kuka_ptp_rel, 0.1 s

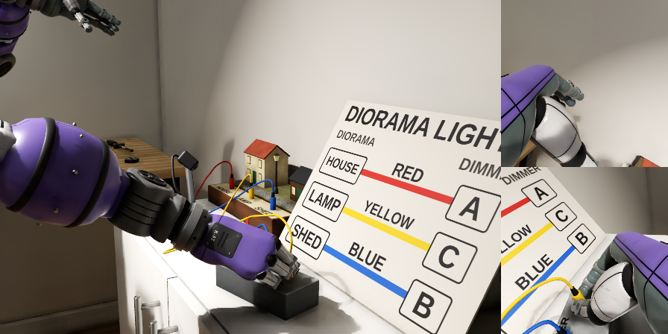R joints 90 88 -86 89 9 -28 161, 556 -587 863, 78 19 -60, 24 -97 0, 0, tips 15 36 124, 16 56 125, 6 44 64, -10 42 57. L joints 121 50 -45 131 54 -101 119, 517 139 1211, 59 -54 -60, -74 -66 -13, 96, tips 15 12 123, 21 -106 124, 4 -106 125, -13 -107 122. Torso joints 356. Base. Camera 163 -1159 1159, 49 84 -22, 86 -51 0

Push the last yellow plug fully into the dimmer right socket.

R: PTP_REL {A1 0.13, A2 -0.07, A3 -0.01, A4 -0.24, A5 1.30, A6 0.24, A7 -1.20}
R: SET_ring({ring_x -1.0, ring_y 0.4, ring_z -0.1})
